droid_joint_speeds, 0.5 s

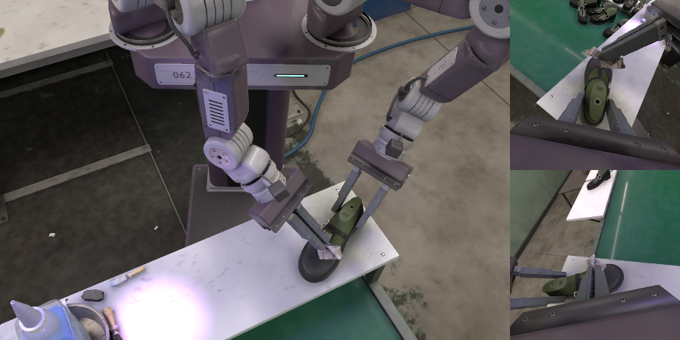R joints -32 61 115 146 42 21, 401 157 80, 32 63 -71, 76 -62 -20, 4. L joints 43 65 138 119 47 -30, 324 228 47, 49 -44 -75, -64 -77 3, 47. Torso joints 676. Camera 807 36 859, -59 0 -81, 0 100 0

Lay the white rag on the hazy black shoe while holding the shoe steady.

[0.01, 0.05, -0.02, 0.01, 0.03, -0.01, 1.00, 0.00, 0.00, 0.00, 0.00, 0.00, 0.00, 0.65, 0.000]
